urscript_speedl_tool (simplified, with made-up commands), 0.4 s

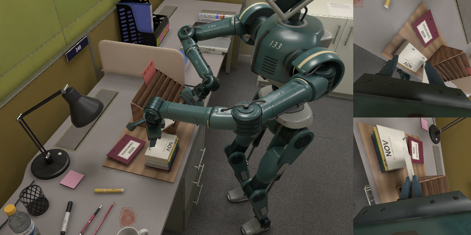R -15 859 987, -71 69 -12, -70 -69 21, 5. L -118 818 804, -16 94 30, -22 -33 92, 70. Base. Camera 1047, -1 67 74, 100 2 0

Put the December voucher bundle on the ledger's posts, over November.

right: speedl(in_tool([0.091, -0.033, 0.052, -0.66, 0.00, -0.22]), a=5)
right: rq_move(254)
left: speedl(in_tool([0.000, 0.000, 0.000, 0.00, 0.00, 0.00]), a=5)
left: rq_move(93)
set_base([0.000, 0.000, 0.000])
